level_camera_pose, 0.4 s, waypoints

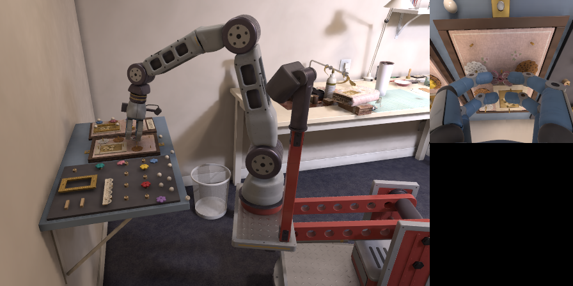R -312 524 1101, -22 97 -6, 24 -1 -97, 22, tips 19 -20 131, 18 18 130, -18 13 128, -18 -13 128. Base. Camera 1382, 0 44 90, 100 0 0
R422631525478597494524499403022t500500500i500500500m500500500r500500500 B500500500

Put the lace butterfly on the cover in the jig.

R422632525478597494523499403007t500504498i500495499
